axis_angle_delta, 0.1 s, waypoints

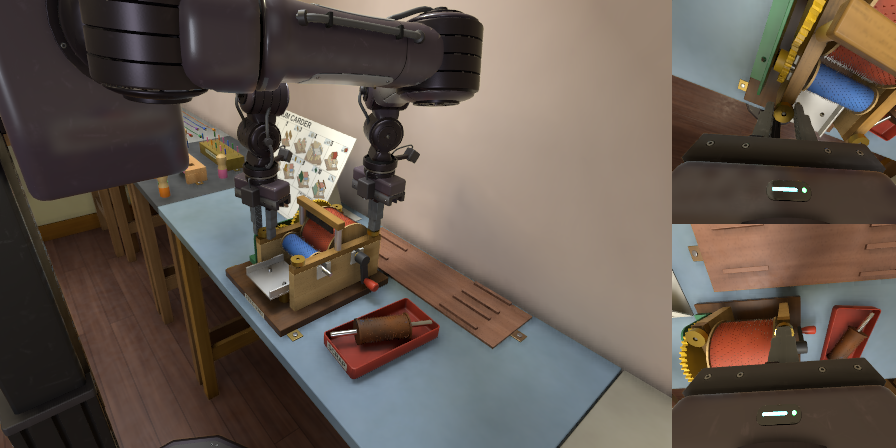R 516 -70 1010, 0 0 -100, 1 -100 0, 0. L 318 63 997, 0 0 -100, 33 -95 0, 27. Base. Camera -41 -611 1444, 55 67 -49, 78 -62 4

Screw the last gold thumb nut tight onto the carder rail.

right position: -0.2 -0.1 -1.4; rotation: 0.01 0.00 -1.00 16.0; gripper: 0.0
left position: -0.2 0.0 0.1; rotation: 0.00 0.01 -1.00 14.6; gripper: 1.7
base: 0.0 0.0 0.0
